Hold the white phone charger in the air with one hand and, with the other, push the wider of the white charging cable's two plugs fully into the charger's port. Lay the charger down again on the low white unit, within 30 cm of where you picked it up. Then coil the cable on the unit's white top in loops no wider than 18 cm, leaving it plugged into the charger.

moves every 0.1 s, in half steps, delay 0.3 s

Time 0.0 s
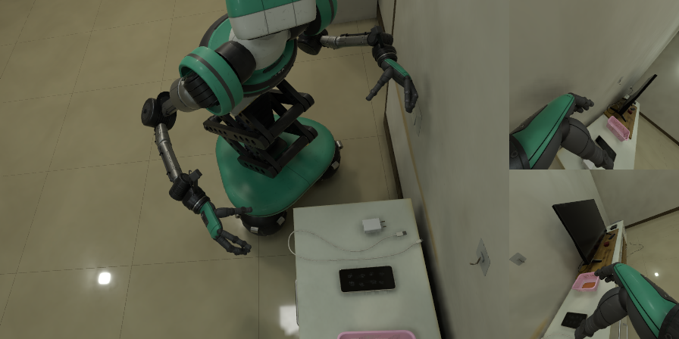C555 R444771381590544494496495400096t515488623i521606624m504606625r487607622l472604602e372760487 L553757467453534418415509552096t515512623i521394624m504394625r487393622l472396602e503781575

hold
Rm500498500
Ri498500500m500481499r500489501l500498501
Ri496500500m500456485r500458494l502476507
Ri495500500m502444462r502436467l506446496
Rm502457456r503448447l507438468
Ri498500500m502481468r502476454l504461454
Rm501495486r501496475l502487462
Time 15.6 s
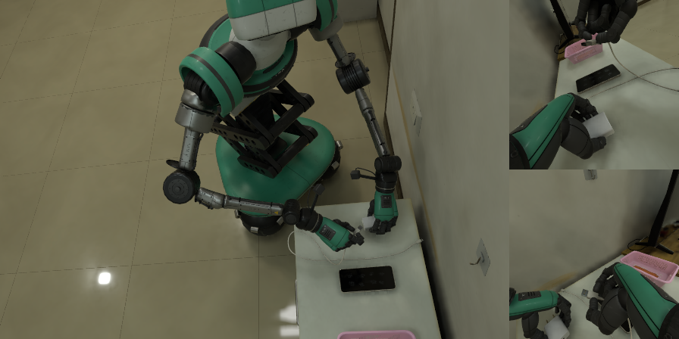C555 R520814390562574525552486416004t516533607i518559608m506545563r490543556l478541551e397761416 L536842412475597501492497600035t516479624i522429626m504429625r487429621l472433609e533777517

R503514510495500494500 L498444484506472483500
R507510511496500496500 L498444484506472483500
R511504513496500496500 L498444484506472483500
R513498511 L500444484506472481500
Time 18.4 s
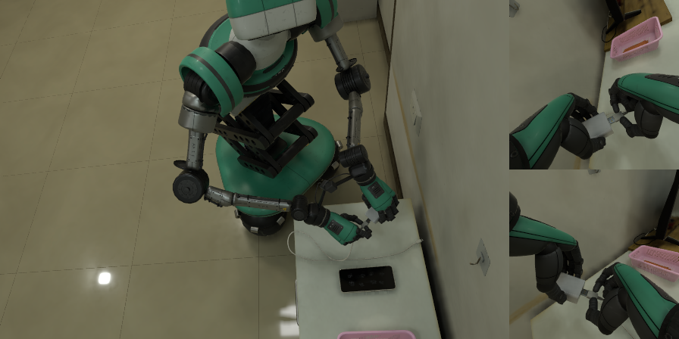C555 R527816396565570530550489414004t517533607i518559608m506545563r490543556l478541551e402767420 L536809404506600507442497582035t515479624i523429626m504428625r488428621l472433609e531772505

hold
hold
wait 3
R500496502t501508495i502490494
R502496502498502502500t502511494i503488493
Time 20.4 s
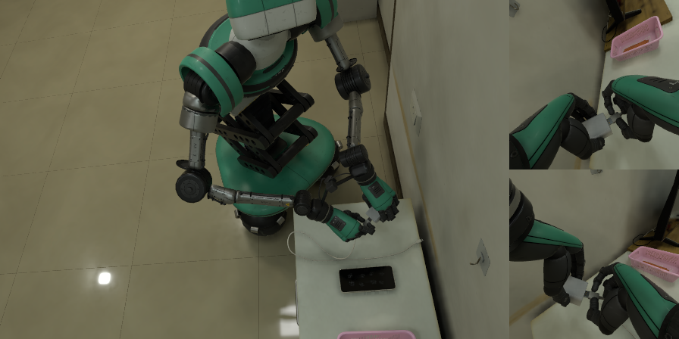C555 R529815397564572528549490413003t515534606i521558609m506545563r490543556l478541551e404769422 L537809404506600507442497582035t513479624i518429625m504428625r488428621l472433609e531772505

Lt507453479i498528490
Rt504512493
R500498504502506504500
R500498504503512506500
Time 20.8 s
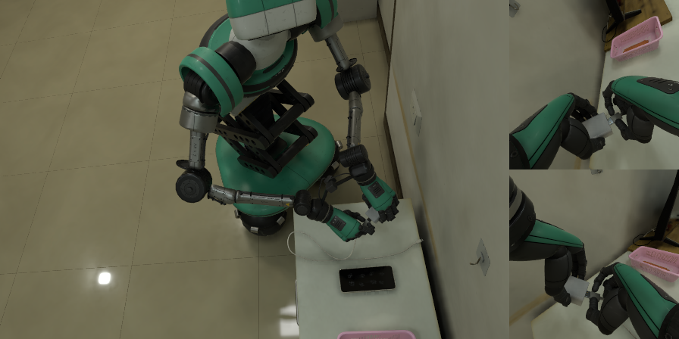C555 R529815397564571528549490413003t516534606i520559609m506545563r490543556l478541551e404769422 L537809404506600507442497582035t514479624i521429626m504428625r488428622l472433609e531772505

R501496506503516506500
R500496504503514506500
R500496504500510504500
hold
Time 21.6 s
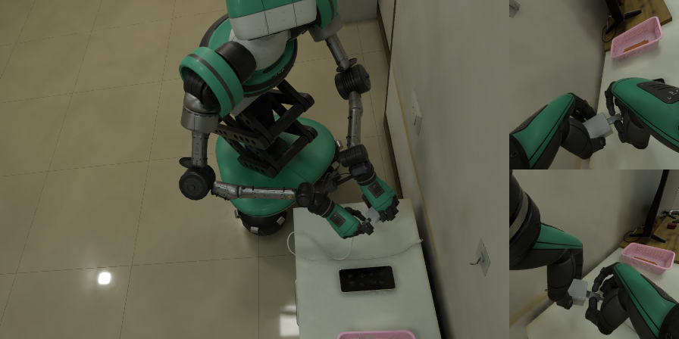C555 R529815398563574522539494408003t517533606i520559609m506545563r490543556l478541551e405773426 L536809404506600507443497582035t515479624i517429625m504429625r488429621l472433609e531772505

hold
Lt505453479r499505499
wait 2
Rt504514493i502483489
Rt504517491i502481487
R502498502500498500500t504518490i503480486
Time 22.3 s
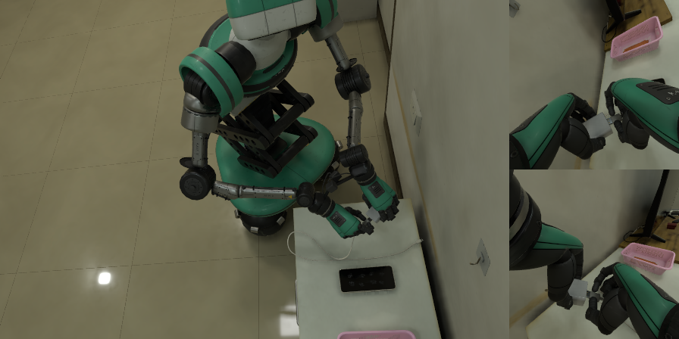C555 R529815398563574522539494408003t517533606i520559609m506545563r490543556l478541551e405773427 L537809404506600507443497582035t515479624i517429625m504429625r487429621l472433609e532772505

R502498502500496498500
Rt501513492i503488493
R500500502
R502498502t498500502i499501503m500499512r500498510l501498509 Lt503453478r501505499
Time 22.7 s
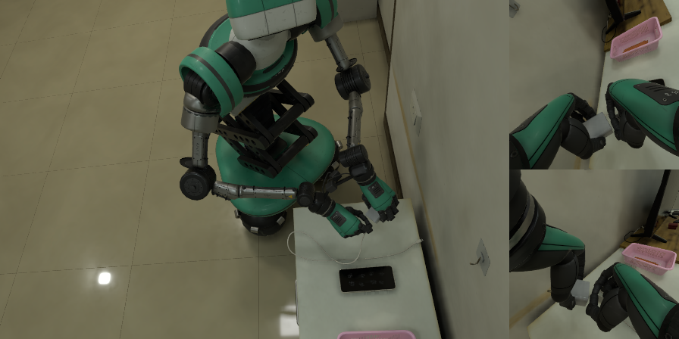C555 R530815398563574522540494409000t519539604i520550604m506545563r490543556l478541551e405773426 L536809404506600507443497582035t516479624i517429625m504429625r487430621l472433609e531772505

Rt499502502
Rt499503502
Rt500501500i500499500
Rt500502498i501497498m500500498r500500498l500500499 Lt502454479i503529490
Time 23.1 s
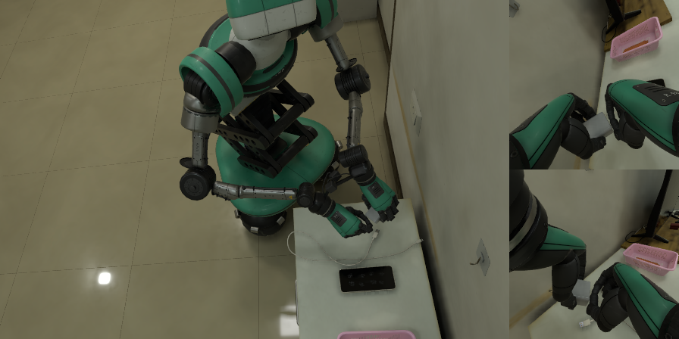C555 R530815399564574523541493409000t518540605i519551607m507543568r490541561l479540555e405773426 L536809404506600507443497582035t516479624i517429625m504429625r487430621l472433609e531772505

Ri501496498m500500497r500500497l500500497
Rm500500497
Rm500500497r500500497l500500497
Rm500500497l500501498 Lt502453479i499528491
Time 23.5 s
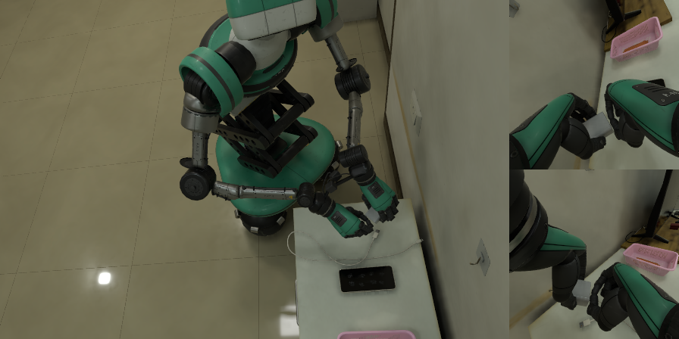C555 R530815398564574523541493409000t518540606i519552608m507543573r490541565l479539559e405773426 L536809404506600507442497582035t516479624i519429626m504429625r487430622l472433609e531772505

Rr500501498
hold
hold
Rt500502499i500498499
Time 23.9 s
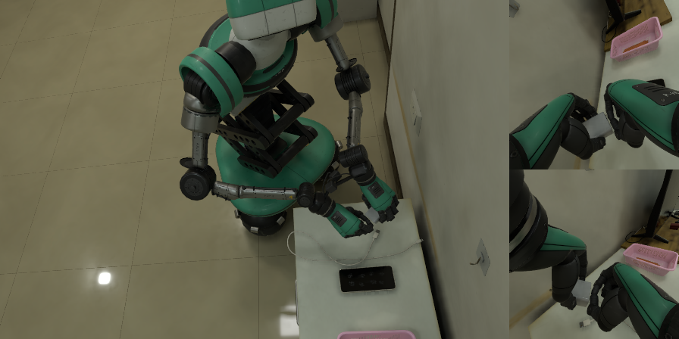C555 R530815398564574523541493409000t518540606i520551608m507543569r490541562l478540555e405773426 L536809404506600507442497582035t515479624i520429626m504429625r488429622l472433609e531772505

hold
hold
hold
hold
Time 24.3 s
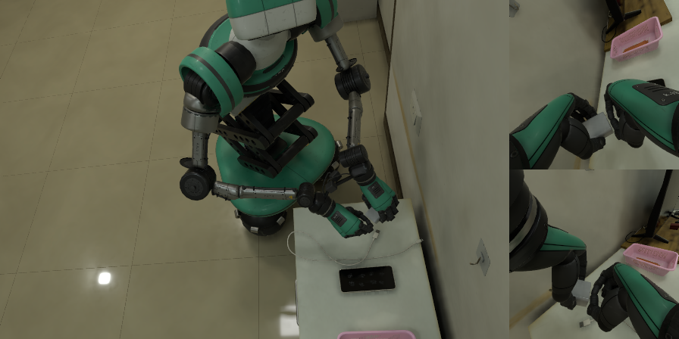C555 R530815398564574523541493409000t518540606i520551608m507543569r490541561l478540555e405773426 L536809404506600507442497582035t515479624i520428626m504429625r488429622l472433609e531772505

R483514488t500501499i500499499
R469530477498498500500t500500499i500501499m500500501r500499501l501500501
R474544479494490505500t500495500i499508500m500500502r500500502l501499503 L502498502496496502500
R491548489489480509500t500498500i499506500m500501504r500501503 L506498503493492507500
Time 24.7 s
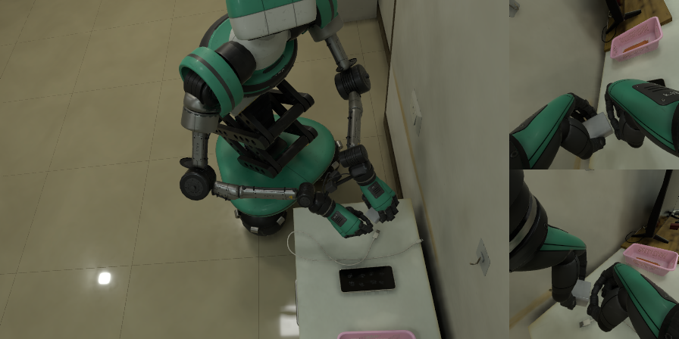C555 R530815398564574523541493409000t517540606i519551608m507543569r490541561l478540555e405773426 L536809404506600507442497582035t515479624i520428626m504429625r488429622l472433609e531772505

R506546497487474511500t500493501i499510501r500500503l500499503 L513498507489488511500
R514542503485474512500t500497501i499504501m500500502r500500502 L515496508485486514500
R521538506485474512500t500494500i499506500m499500502 L513496509483484514500
R521538510485472512500r500499501l500500501 L513496509485484514500
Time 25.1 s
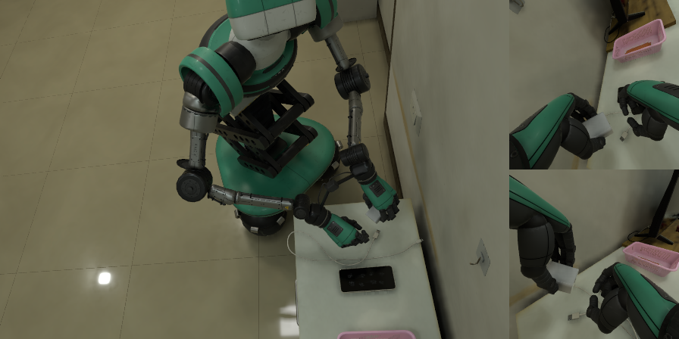C555 R526824395558577525549490414000t517537606i518557607m507544572r490542563l479539558e404770423 L537809404502600504440498580035t515479624i520428626m504429625r488429622l472433609e531772506

R521538508483472512500t500496500i500504500 L515498506485484514500e510508523
R521538508483472512500t500497500i500503500r500499501 L515498506485484514500e521502524
R521538510485474512500 L513498507485484514500e519504524
R519536508485476512500t500498500i499502500 L511496507485486514500e517502524
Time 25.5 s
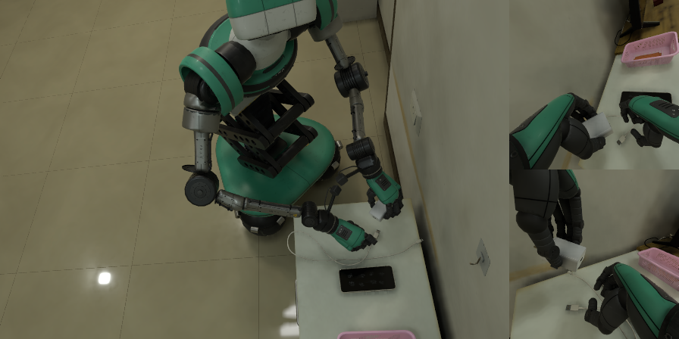C555 R529833396546585526566487426008t517531606i518564608m506544574r490541565l478539559e411767417 L540808405492599493431500572035t515479624i520428626m504429625r488429622l472433609e531775511

R515530508489478511500 L509498507489488511500e516502520
R512520503491484507500 L507496505491492507500e514498515
R506512501494492505500
hold
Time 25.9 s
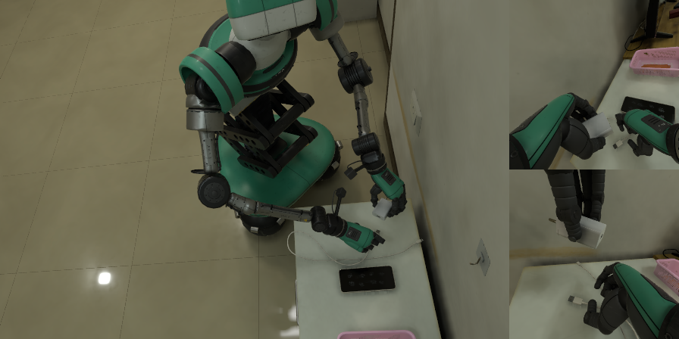C555 R533841398534591524580486441012t517528606i517567608m506544574r490540566l478539560e421764412 L542808406484597481424500565035t515479624i520428626m504429626r488429622l472433609e535776516

hold
hold
hold
hold
hold
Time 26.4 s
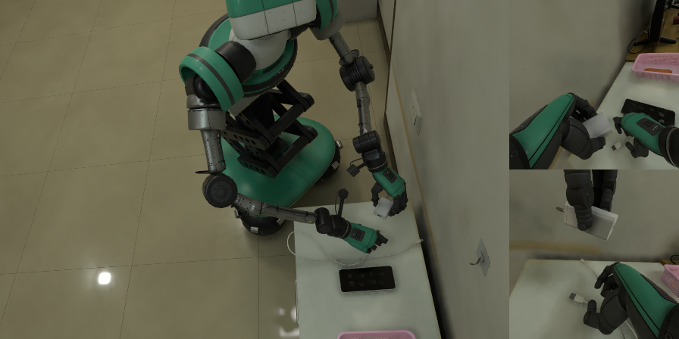C555 R534843398530593523583486446013t517528606i517567608m506544574r490540566l478539560e426762410 L542808406483596478422500563035t515479624i520428626m504429626r488429622l472433609e537776518

R500496500
hold
R500498500
Lt501454479i501528490m501514494r499507498
hold
R502508504500498500500
R507526507
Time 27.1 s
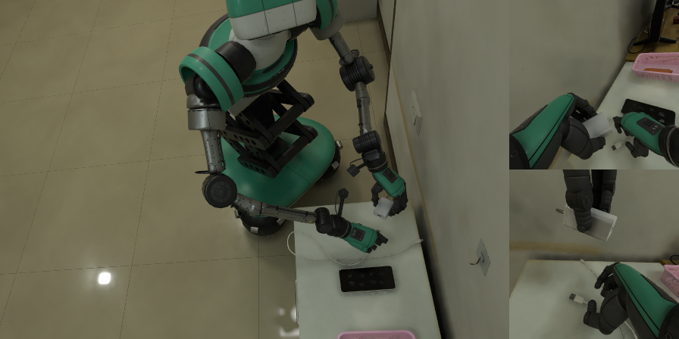C555 R534843398530592523583486446013t517528606i517567608m506544574r490540566l478539560e425762410 L543808407483596478422500563035t515479624i520428626m504429626r488429622l472433609e537776518

R507538507 Lt504454480i498526491r500507498
R505542506
R502528502
R502512500
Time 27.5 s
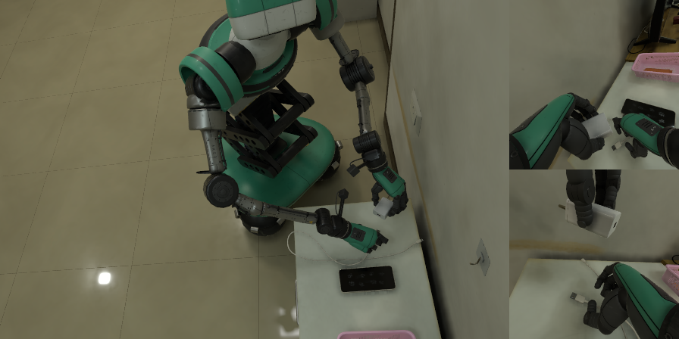C555 R535845398530592523584486447013t517528606i517567608m506544574r490540566l478539560e427762410 L542808407483596478422500563035t513479624i522429626m505428625r487428622l472433609e537776518

hold
Lt505454480i500527491
hold
R498502502
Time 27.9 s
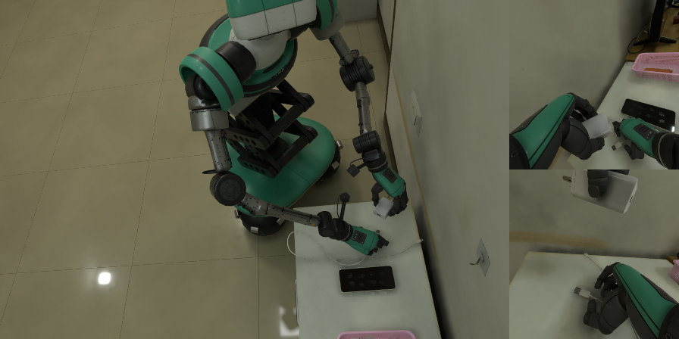C555 R535852399530592523584486447013t517528606i517567608m506544574r490540566l478539560e431764412 L543808406483596478422500563035t513479624i521429626m505428625r487428622l472433609e537776518

R498506502
R500508500
R500508500 Lt506454479
R500508500
